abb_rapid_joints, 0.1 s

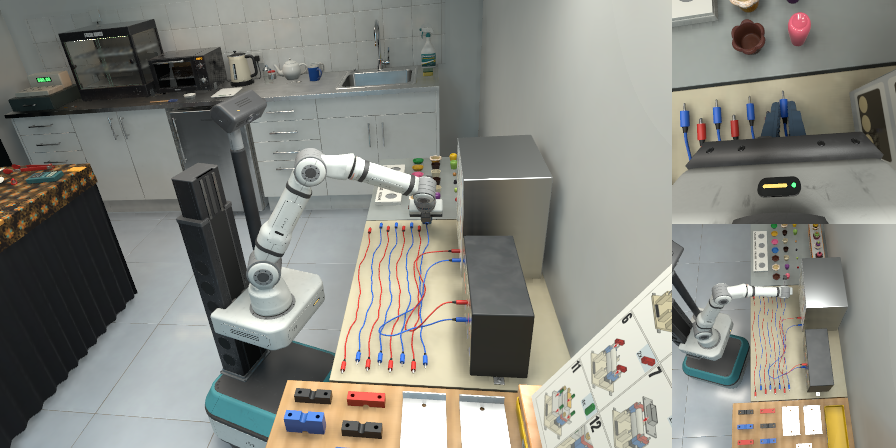R joints -30 25 90 39 61 -94, 504 403 31, -16 55 -82, 96 28 0, 11. Torso joints 225. Base. Camera 998 -1059 909, -45 75 -49, 88 46 -11
MoveAbsJ [-30.4,25.4,90.2,39.2,61.4,-94.1], vmax, fine, tool0;
g_MoveTo 10.6;
Set_torso [225.4];
Set_base [0.0,0.0,0.0];

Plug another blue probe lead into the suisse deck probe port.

MoveAbsJ [-29.6,21.2,90.8,37.9,61.3,-87.0], vmax, fine, tool0;
g_MoveTo 0.2;
Set_base [0.1,0.0,0.0];
